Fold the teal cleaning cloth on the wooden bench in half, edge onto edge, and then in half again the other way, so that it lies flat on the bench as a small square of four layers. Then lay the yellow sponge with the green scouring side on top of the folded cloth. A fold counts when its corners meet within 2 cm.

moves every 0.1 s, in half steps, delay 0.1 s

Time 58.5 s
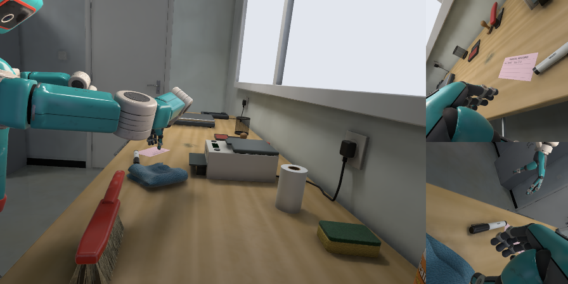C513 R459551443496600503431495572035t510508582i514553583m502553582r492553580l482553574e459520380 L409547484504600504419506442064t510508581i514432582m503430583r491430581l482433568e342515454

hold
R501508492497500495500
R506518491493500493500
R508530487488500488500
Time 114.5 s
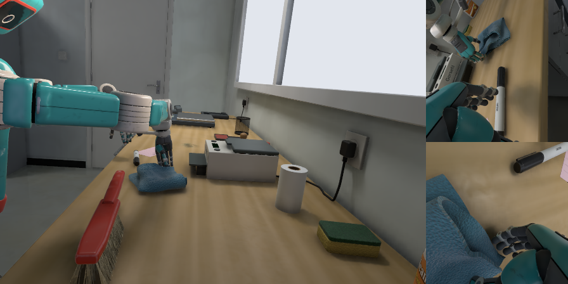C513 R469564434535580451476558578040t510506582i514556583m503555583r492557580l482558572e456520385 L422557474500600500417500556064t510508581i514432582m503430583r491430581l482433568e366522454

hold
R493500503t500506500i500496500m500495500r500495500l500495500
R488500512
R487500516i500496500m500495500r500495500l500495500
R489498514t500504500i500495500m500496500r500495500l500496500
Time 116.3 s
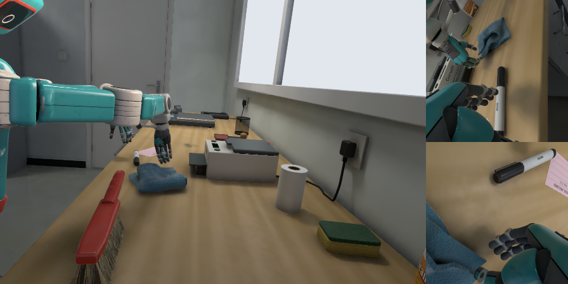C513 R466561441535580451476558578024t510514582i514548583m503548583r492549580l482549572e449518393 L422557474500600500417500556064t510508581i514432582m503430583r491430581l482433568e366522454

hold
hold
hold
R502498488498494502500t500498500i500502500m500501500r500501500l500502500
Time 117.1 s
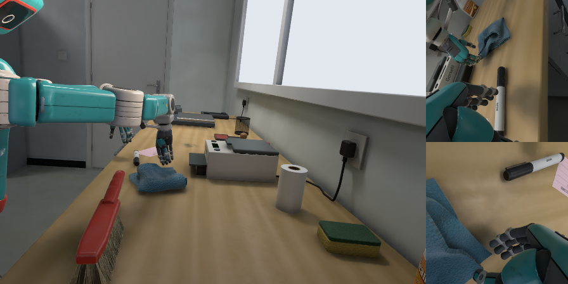C513 R469561438538579452466560572027t510512582i514549583m503549583r492549580l482551572e450518392 L422557474500600500417500556064t510508581i514432582m503430583r491430581l482433568e366522454

R510504481495488503500
R505508485
R503510484
R501508486500500500500
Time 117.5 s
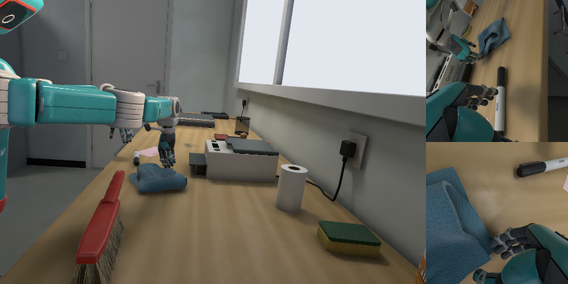C513 R471563436539579452460561568027t510512582i514550583m503549583r492550580l482551572e451519391 L422557474500600500417500556064t510508581i514432582m503430583r491430581l482433568e366522454

R503504486
R503502486
R503500484
R503498484
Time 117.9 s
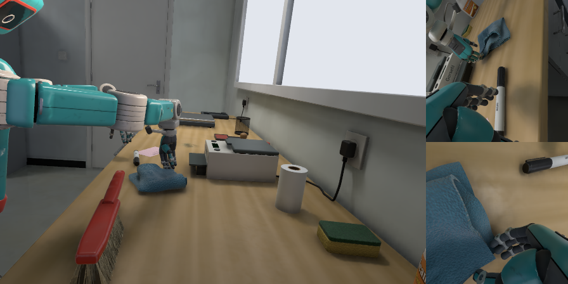C513 R473564434539578452460562568027t510512582i514550583m503549583r492550580l482551572e452520390 L422557474500600500417500556064t510508581i514432582m503430583r491430581l482433568e366522454

R503498486
R500498490
hold
hold
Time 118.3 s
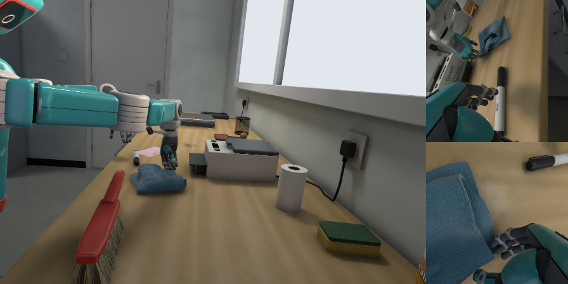C513 R474564433539578452460562568027t510512582i514550583m503549583r492550580l482551572e454520388 L422557474500600500417500556064t510508581i514432582m503430583r491430581l482433568e366522454

hold
hold
hold
R495498495
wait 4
R494490499
R489480502500502500500
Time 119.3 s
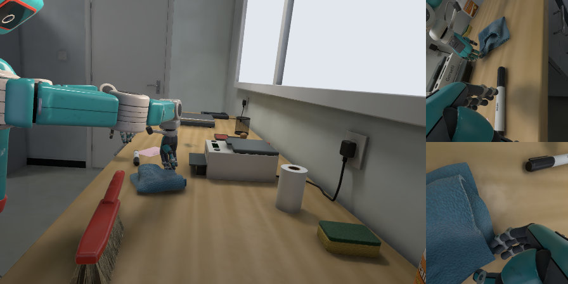C513 R473564433539578452460562568027t510512582i514550583m503549583r492550580l482551572e454520388 L422557474500600500417500556064t510508581i514432582m503430583r491430581l482433568e366522454

R478474506500506500500
R468474510500512500500
R461482503500520502500
R459490492499528504500e500492498
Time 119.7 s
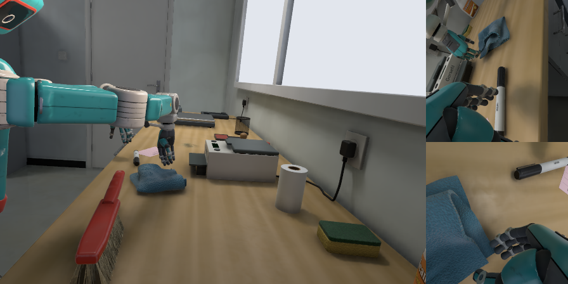C513 R470559435537578450463562570027t510512582i514550583m503549583r492550580l482551572e452518390 L422557474500600500417500556064t510508581i514432582m503430583r491430581l482433568e366522454

R458494484499532506500
R459498482497532506500
R459500482497530506500
R464500485499528506500
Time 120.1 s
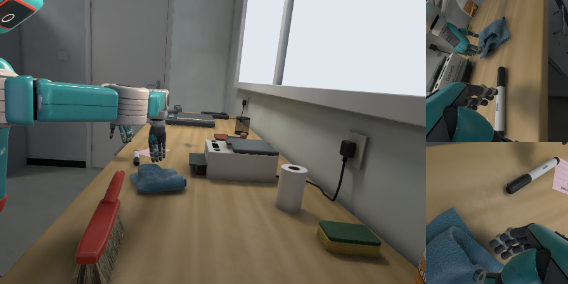C513 R461558433523579443477562575027t510512582i514550583m503549583r492550580l482551572e454517388 L422557474500600500417500556064t510508581i514432582m503430583r491430581l482433568e366522454

R472498487499520504500
R482498488500514502500
hold
hold
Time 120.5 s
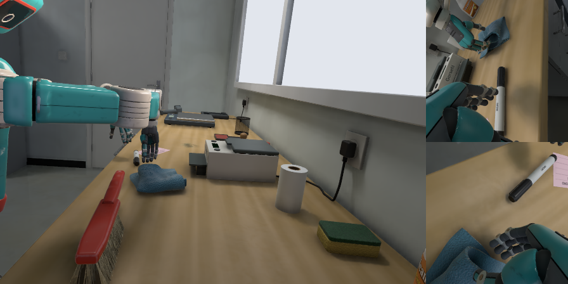C513 R455558431511579439487562578027t510512582i514550583m503549583r492550580l482551572e456517386 L422557474500600500417500556064t510508581i514432582m503430583r491430581l482433568e366522454

hold
hold
hold
R498500498
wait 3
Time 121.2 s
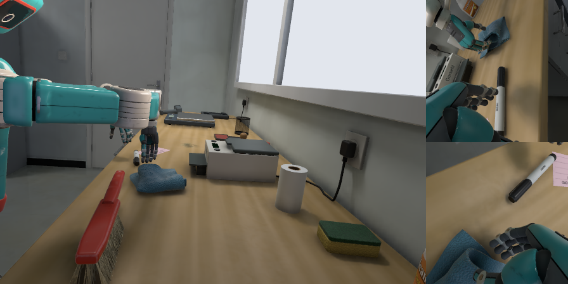C513 R454558431510579439488562578027t510512582i514550583m503549583r492550580l482551572e456518386 L422557474500600500417500556064t510508581i514432582m503430583r491430581l482433568e366522454

Ri500501500
Rt500495501i499506501m500494497r500496499l500499500
Rt500488501i498513501m500485486r500486492l502490498
Rt500483500i497517499m501481474r501478478l504477487
Rt500485498i497513497m502487471r501482469l504477475
Rm501495481r501492474l501486472
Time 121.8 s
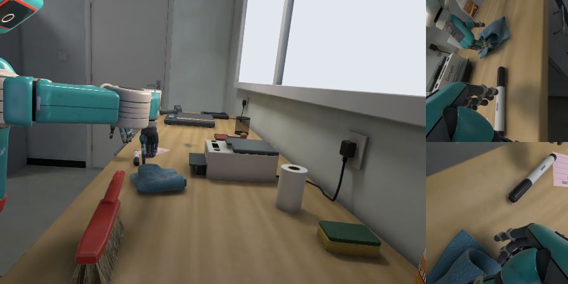C513 R454558431510579439488562578040t510498583i511565583m504531563r493530565l486534565e456518386 L422557474500600500417500556064t510508581i514432582m503430583r491430581l482433568e366522454

Rr500499485l501497481
Rm500500497r500500495l501500491
Rr500500498l501500497
R499500496500498500500t500514501i500489500
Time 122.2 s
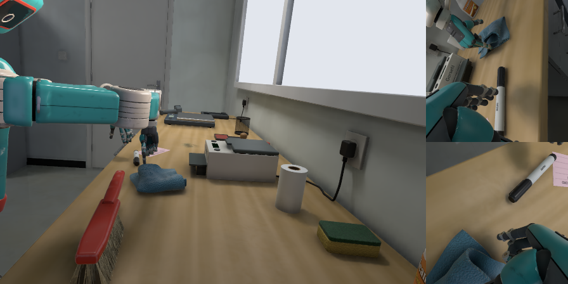C513 R454558431510579439488562578046t510492581i510567583m504529549r493527545l486525541e456518386 L422557474500600500417500556064t510508581i514432582m503430583r491430581l482433568e366522454

R501502494500494500500t500515501
R501502492500492500500t500514501i500490500
R499502494500492500500t500509500i500491500
R497502493500494500500t500507500i500495500
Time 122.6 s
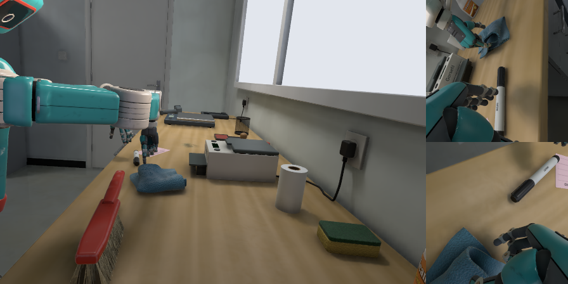C513 R455559431513579440484562577026t510507582i510556583m504529549r493527544l486525540e456518386 L422557474500600500417500556064t510508581i514432582m503430583r491430581l482433568e366522454

R497502493i500496500
R497504495t500501500i500497500
R497504495t501503499i501493499l500500499
R497502493t501516496i502482495m500500499r500500498
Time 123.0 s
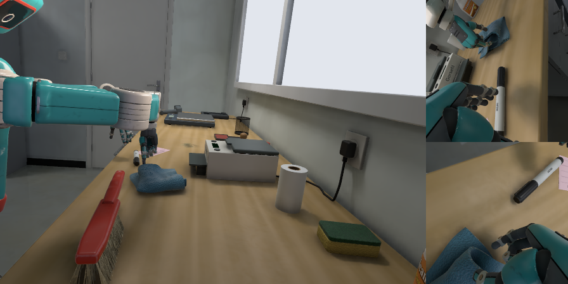C513 R455560431514579440483562577017t510512582i510550583m504529549r493527544l486525540e456518386 L422557474500600500417500556064t510508581i514432582m503430583r491430581l482433568e366522454

R497502493t500501500i500501500m500499500r500500499
R499504494i499506501m500500501
R499504494t500492501m500500501r500500501
hold
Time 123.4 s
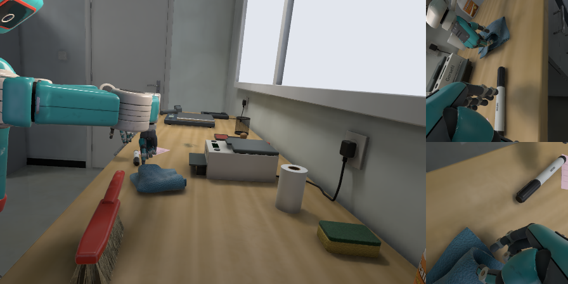C513 R455561430514579440483562577012t510516582i510547583m504529549r493527543l486525539e456519385 L422557474500600500417500556064t510508581i514432582m503430583r491430581l482433568e366522454

R499502496t500498500
hold
R497500495
hold
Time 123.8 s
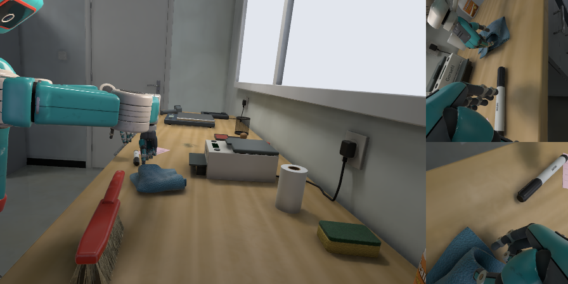C513 R455561430514579440483562577016t510513582i510549583m504529549r493527544l486525539e456519385 L422557474500600500417500556064t510508581i514432582m503430583r491430581l482433568e366522454

hold
hold
R500498492504498501500
R501498484507498503500
R502498478511500504500
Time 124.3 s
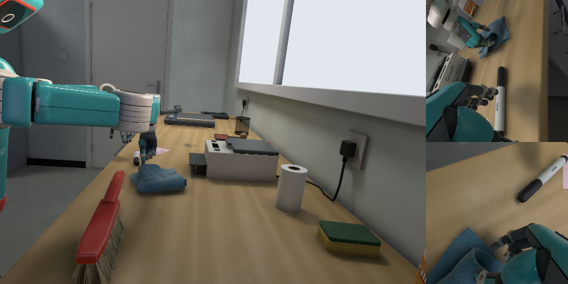C513 R454561430514579441482561577016t510513582i510549583m504529549r493527544l486525539e457519384 L422557474500600500417500556064t510508581i514432582m503430583r491430581l482433568e366522454

R503498474514500503500
R503496474512500502500
R504496476510500502500
R504496478
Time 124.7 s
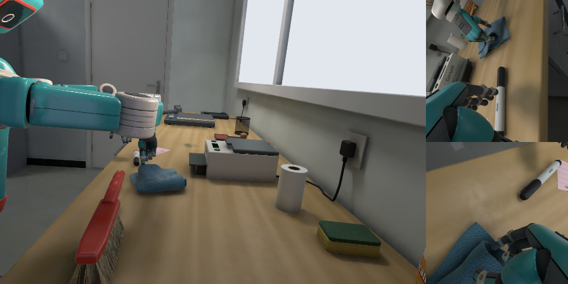C513 R455561425513584448481554582016t510513582i510549583m504529549r493527544l486525539e461520377 L422557474500600500417500556064t510508581i514432582m503430583r491430581l482433568e366522454

R501496482
R500496490
R499498494
hold
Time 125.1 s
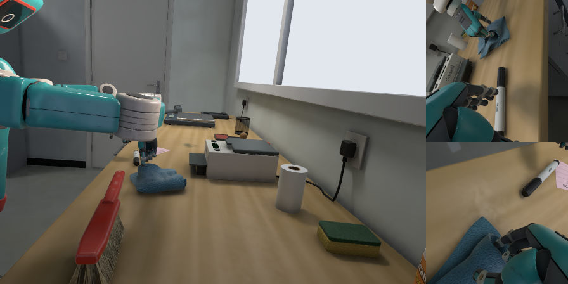C513 R456560422512586450481552583016t510513582i510549583m504529549r493527544l486525539e463520373 L422557474500600500417500556064t510508581i514432582m503430583r491430581l482433568e366522454

hold
R498500500t500505500i500495500
hold
R498500500t500505500i500495500
R498502500t500505500i500495500
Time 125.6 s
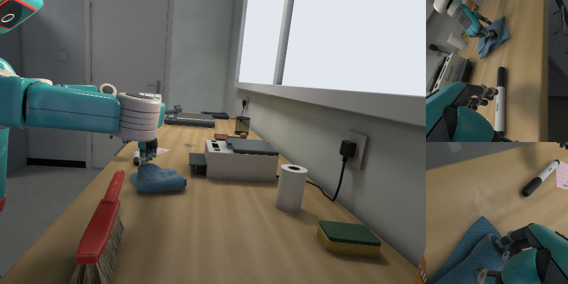C513 R456560422512586450481552583012t510516582i510546583m504529549r493527544l486525539e463520373 L422557474500600500417500556064t510508581i514432582m503430583r491430581l482433568e366522454

Rt500504500i501495500
R496500499t500504500i501494500
Rt500504500i501494500e499492508
R498500498t500505500i500495500
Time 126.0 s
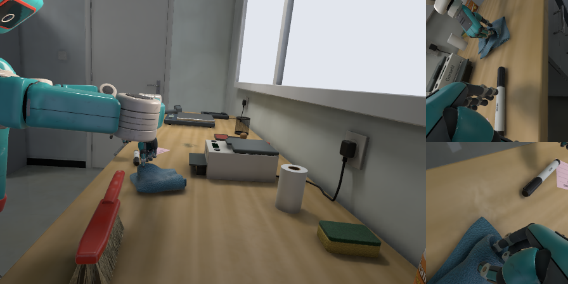C513 R456561423512586450481552583004t510521582i511540583m504529549r493527544l486525539e463520373 L422557474500600500417500556064t510508581i514432582m503430583r491430581l482433568e366522454

Rt500505500i501494499
Rt500505500i501494499
Rt500506500
Rt500508499
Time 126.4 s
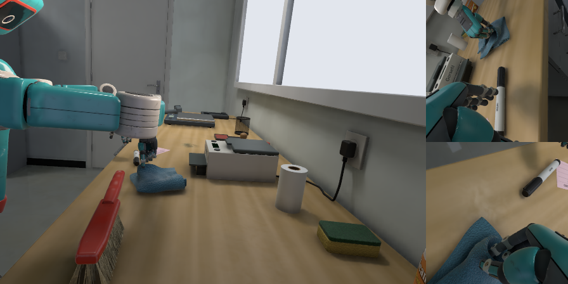C513 R456561423512586450481552583000t510524583i511536583m504529549r493527544l486525539e463519373 L422557474500600500417500556064t510508581i514432582m503430583r491430581l482433568e366522454

Rt500508499i501493498
Ri500495498
Rt500511497i501489496
Rt501518494i502483493m500500498r500500498l500500499
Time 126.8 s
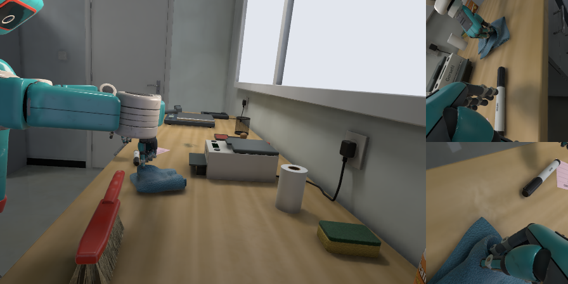C513 R456561423512586450481552583000t510526584i511536583m504529549r493527544l486525539e463519373 L422557474500600500417500556064t510508581i514432582m503430583r491430581l482433568e366522454

R496496501t502522491i504479490l501500498
R493494503t502522491m500500498
R491492504m500500498r500500498
R489492506m500500498l500500498
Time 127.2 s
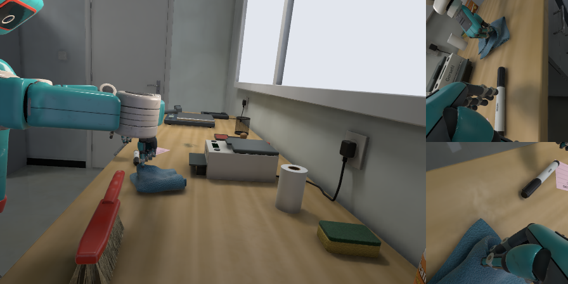C513 R456561423512586450480552583000t510527583i511534583m504529547r493526542l486525537e463519374 L422557474500600500417500556064t510508581i514432582m503430583r491430581l482433568e366522454

R484494509m500500498r500500498
R484498509m500500498r500500498
R486502508m500500498l500500499
R486506508m500500498r500500498
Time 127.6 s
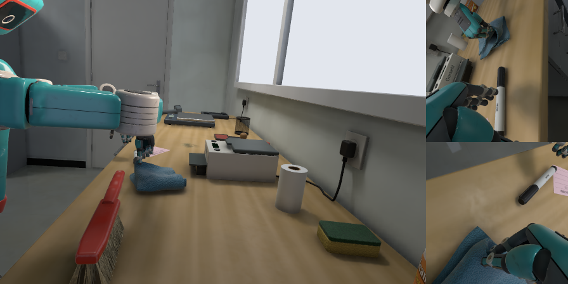C513 R453560426512586450481552583000t510528583i511534583m504529545r493526540l486526536e461519376 L422557474500600500417500556064t510508581i514432582m503430583r491430581l482433568e366522454

R489510506m500500498l500501499
R493510503m500500498r500501499
R496510501r500501499
R496508499l500501499
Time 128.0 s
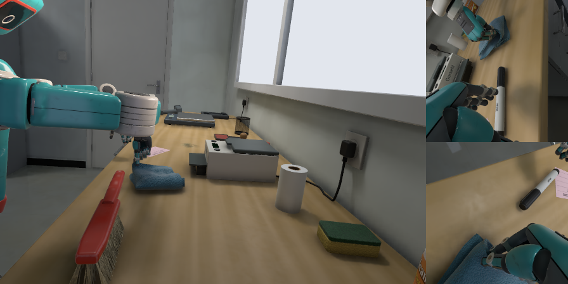C513 R451562428512586450480552583000t510528583i511534583m504529543r493527538l486526535e460520378 L422557474500600500417500556064t510508581i514432582m503430583r491430581l482433568e366522454

Rr500501499
R498500498
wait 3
R498498498t501513495i502488494m500500501r500500501l500500501
R498496500t500497499i500502499m500500504r500499502l501499504
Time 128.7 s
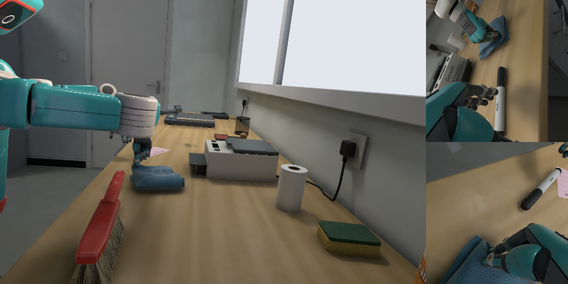C513 R451563428512586450481552583000t510528583i511534583m504529542r494528537l486527534e460520379 L422557474500600500417500556064t510508581i514432582m503430583r491430581l482433568e366522454

R498496502t500486499i499513500r500499505l500499503
R495496503t500485499i499514500m500500504r500499503l500499504
R497496507t501486499i499513500m500500501r500500502
R505494517500502498500t500494499i499505499m500500501r500500501
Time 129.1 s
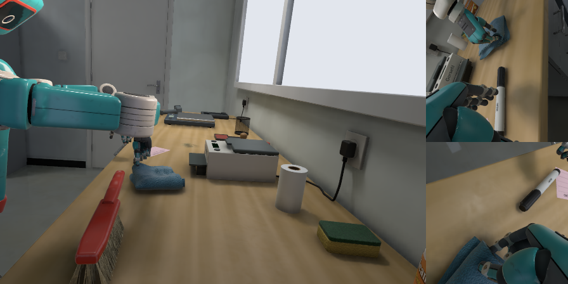C513 R451562429512586450480552583009t510518582i510545583m504529546r494527541l486526537e460520379 L422557474500600500417500556064t510508581i514432582m503430583r491430581l482433568e366522454

R516492525501502496500t500499500m500500503r500500501
R533494531503502493500i500499500r500500501
R549500532504502489500r500500502
R558506527503504484500
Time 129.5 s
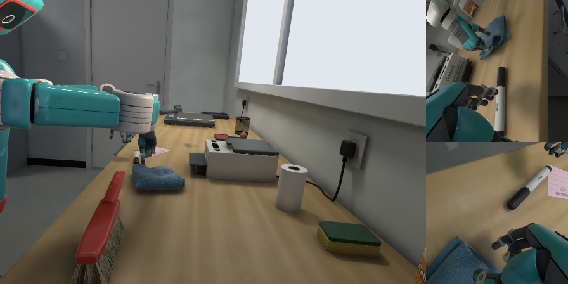C513 R455561434514586450483552584017t510513582i510550582m504529549r494527542l486526539e457519384 L422557474500600500417500556064t510508581i514432582m503430583r491430581l482433568e366522454

R561510524503506484500
R559512519503506484500
R555516512505506485500
R536520501504504489500
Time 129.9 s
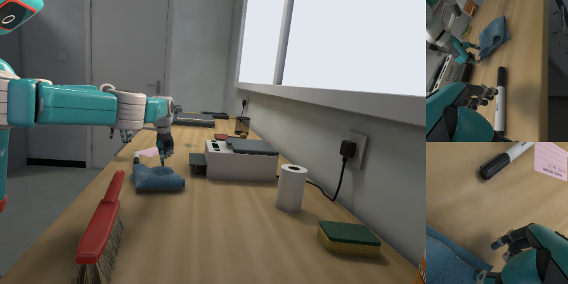C513 R468563441521585451492551585016t510513582i510549583m504529549r494527544l486526539e451520392 L422557474500600500417500556064t510508581i514432582m503430583r491430581l482433568e366522454

R516520493501502494500
R502512488
hold
hold
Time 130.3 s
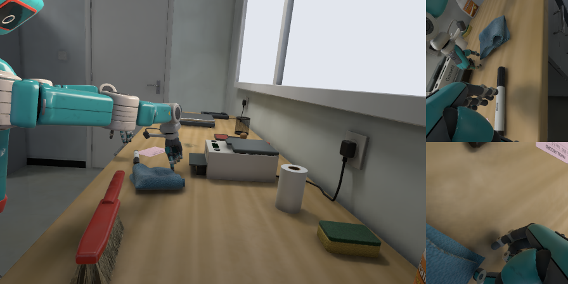C513 R473567442525584452496551586016t510513582i510549583m504529549r494527544l486526539e447521395 L422557474500600500417500556064t510508581i514432582m503430583r491430581l482433568e366522454

hold
R495498493
Rt500494500i500506500
R496492491496502499500t500487500i500513500
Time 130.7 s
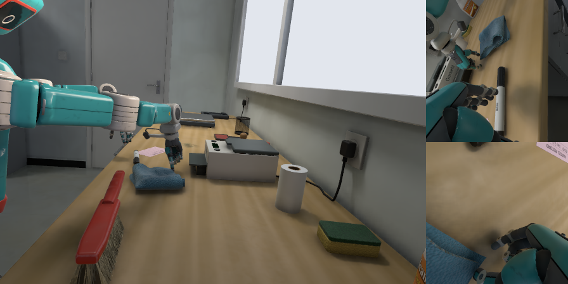C513 R474568442525584452496551586017t510513582i510549583m504529549r494527544l486526539e447521395 L422557474500600500417500556064t510508581i514432582m503430583r491430581l482433568e366522454

R496486487492502499500
R495484485492504499500i500509500
R495488481492506499500i500503500e481496515
R498494479494506499500
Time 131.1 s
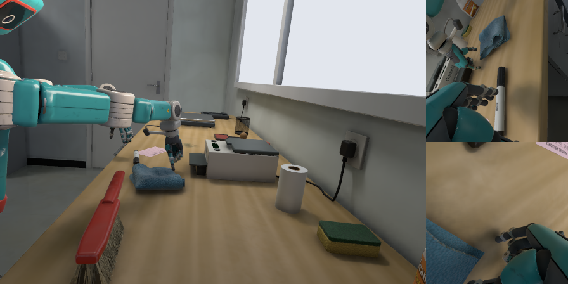C513 R474565441524581447499555583035t510501582i510563583m504529549r494527544l486526539e444520398 L422557474500600500417500556064t510508581i514432582m503430583r491430581l482433568e366522454

R495498481496506499500i500499500
R498502479
R496504479498500500500
R496504477
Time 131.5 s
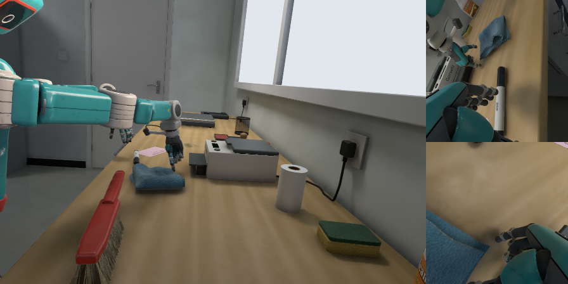C513 R474565439523579444502557582036t510500582i510562583m504529549r494527544l486526539e445520397 L422557474500600500417500556064t510508581i514432582m503430583r491430581l482433568e366522454

R495500475e529498475
R493500474e528494473
R491500474
R492498476
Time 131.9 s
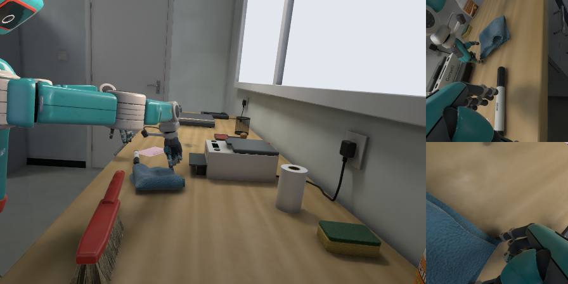C513 R473566435523579444501558582036t510500582i509562583m504529549r494527544l486526539e452520390 L422557474500600500417500556064t510508581i514432582m503430583r491430581l482433568e366522454

R493498480
R494498487
R495498493i501500499
hold
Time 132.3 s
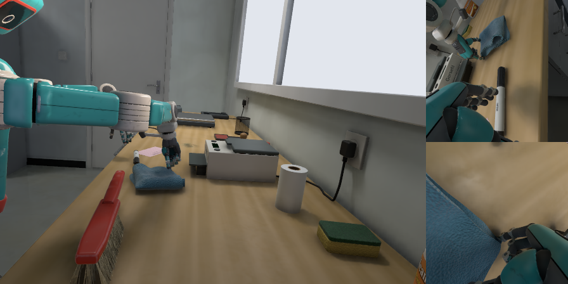C513 R473566432523579443501558582036t510500582i510562583m504529549r494527544l486526539e455520386 L422557474500600500417500556064t510508581i514432582m503430583r491430581l482433568e366522454

hold
hold
Ri500500501
hold
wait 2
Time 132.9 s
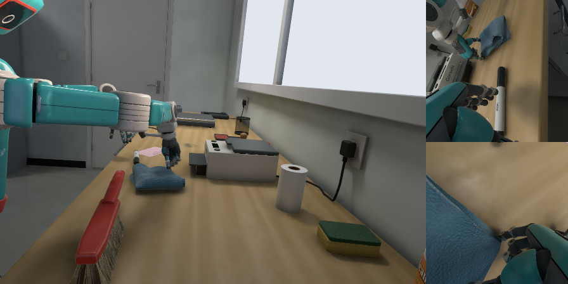C513 R473566433523579443501558582036t510500582i510562583m504529549r494527544l486526539e455520386 L422557474500600500417500556064t510508581i514432582m503430583r491430581l482433568e366522454

hold
R495498495500502500500t500505500i500496500
R494496497500504500500
R496494499500506500500
R496494501502510500500t500504500i500496500
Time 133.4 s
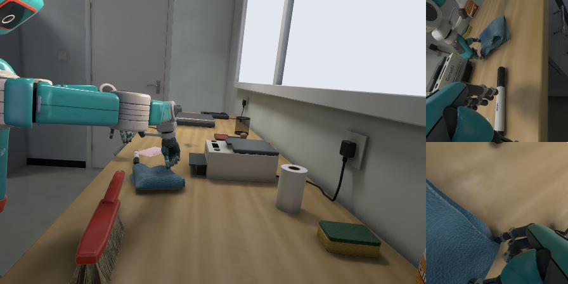C513 R472565433522579443503558581030t510504582i510558583m504529549r494527544l486526539e455520386 L422557474500600500417500556064t510508581i514432582m503430583r491430581l482433568e366522454

R496494499502512500500t500504500i500496500
R496494499500512500500t500504500i500496500
R496494499500514500500t500504500i500496500
R496496499500514500500t500504500i500496500
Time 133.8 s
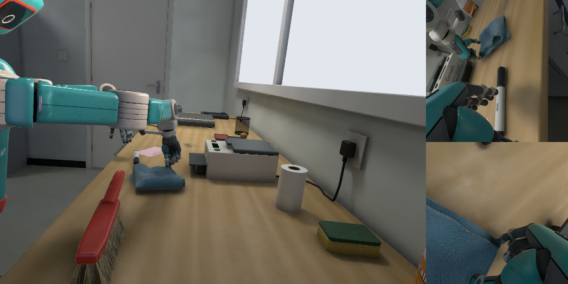C513 R472564434517579442510558581024t510508582i510554583m504529549r494527544l486526539e454519388 L422557474500600500417500556064t510508581i514432582m503430583r491430581l482433568e366522454

R496496499500514500500t500504500i500496500
R496494499500514500500t500504500i500495500
R496494497500512500500t500504500i500495500
R496494497500510500500t500504500i500494500
